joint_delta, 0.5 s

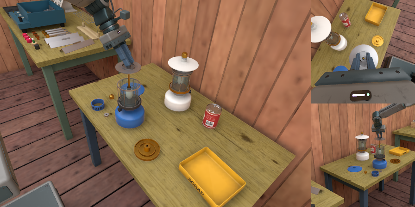R joints 5 30 23 91 -49 65 -77, 637 -1 295, 23 -49 -84, -90 -44 1, 18. Torso joints 404. Base. Camera 257 -586 661, 52 58 -63, 77 -64 5

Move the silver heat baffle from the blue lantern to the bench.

R459486526472513548490495
